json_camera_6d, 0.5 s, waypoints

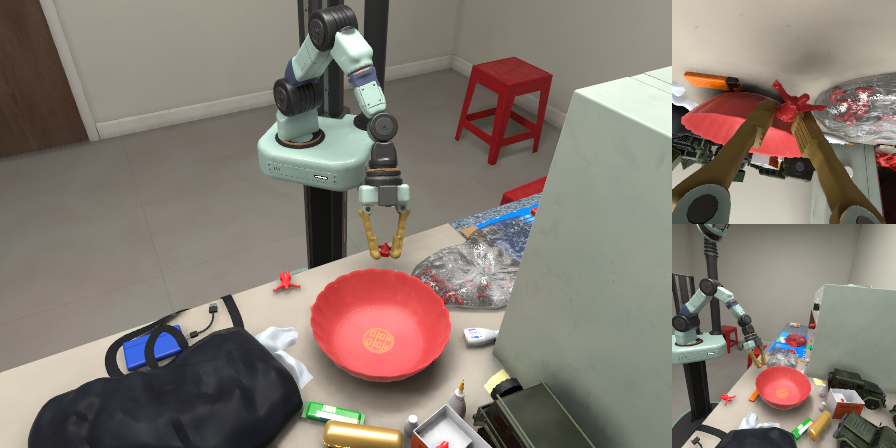R 91 50 911, 3 100 9, 99 -4 10, 19. Camera 1428, 0 -78 -62
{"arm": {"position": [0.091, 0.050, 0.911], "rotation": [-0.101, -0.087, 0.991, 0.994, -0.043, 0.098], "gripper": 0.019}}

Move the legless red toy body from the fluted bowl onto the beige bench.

{"arm": {"position": [0.095, 0.079, 0.952], "rotation": [-0.135, -0.144, 0.980, 0.988, -0.096, 0.122], "gripper": 0.017}}
